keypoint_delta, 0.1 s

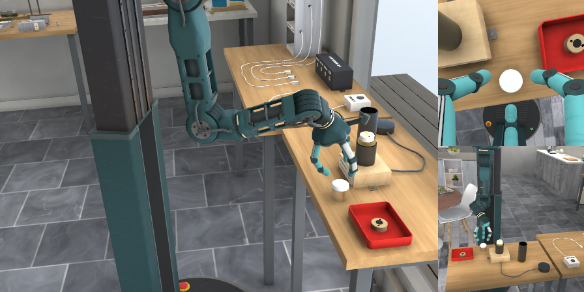R 294 678 1112, 31 95 -1, -53 16 -83, 63, tips 0 -40 152, 34 20 153, -34 20 152. Base. Camera 1579, -2 47 88, 100 5 0

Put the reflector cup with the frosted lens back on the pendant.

R499511500503499504501500495t500500500i500500500m500500500 B500500500
